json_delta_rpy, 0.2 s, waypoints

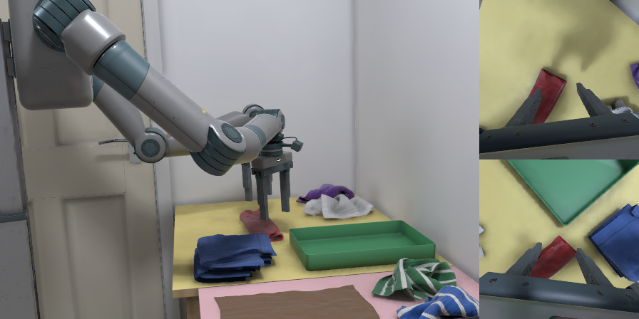R 603 -103 845, 2 0 -100, -89 -45 -2, 83. L 642 121 844, 2 -1 -100, 89 45 1, 84. Base. Camera 7 -1509 1267, 33 93 -17, 94 -34 -5

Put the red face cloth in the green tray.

{"right": {"position": {"x": -4.5, "y": -0.3, "z": 2.9}, "rotation": {"roll": -0.6, "pitch": -0.2, "yaw": 11.0}, "grip": 0.72}, "left": {"position": {"x": -4.7, "y": 1.8, "z": 3.0}, "rotation": {"roll": -0.2, "pitch": -0.4, "yaw": 11.0}, "grip": 0.72}, "base": {"forward": 0.2, "left": 0.0, "turn_left": 0.0}}
